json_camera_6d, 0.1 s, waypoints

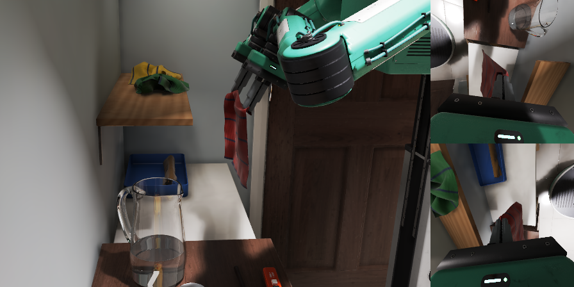R 61 -153 1335, -47 85 22, 88 42 23, 3. L 82 -93 1139, -47 86 22, -88 -42 -23, 2. Base. Camera 618, 2 -96 -30
{"right": {"position": [0.061, -0.153, 1.335], "rotation": [-0.100, -0.304, 0.947, 0.878, 0.421, 0.228], "gripper": 0.003}, "left": {"position": [0.082, -0.093, 1.139], "rotation": [0.106, 0.297, -0.949, -0.876, -0.423, -0.230], "gripper": 0.002}, "base": [0.000, 0.000, 0.000]}

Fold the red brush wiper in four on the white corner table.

{"right": {"position": [0.059, -0.104, 1.350], "rotation": [-0.100, -0.305, 0.947, 0.881, 0.416, 0.227], "gripper": 0.004}, "left": {"position": [0.081, -0.044, 1.154], "rotation": [0.108, 0.300, -0.948, -0.880, -0.415, -0.231], "gripper": 0.003}, "base": [0.001, 0.000, 0.000]}
